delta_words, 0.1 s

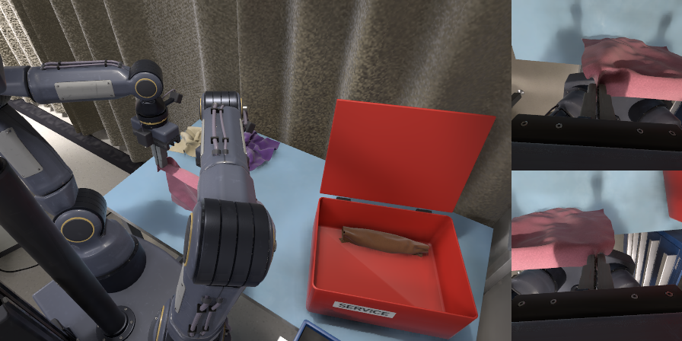R -76 582 491, -5 99 -9, 85 0 -53, 2. L -242 582 598, -5 100 -8, 84 0 -54, 2. Base. Camera 868, 0 72 70, 100 0 0

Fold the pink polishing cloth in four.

R left 6 down 9 near 10 tipaway 1 tipright 1 close 2 L left 7 down 9 near 9 tipaway 1 close 2
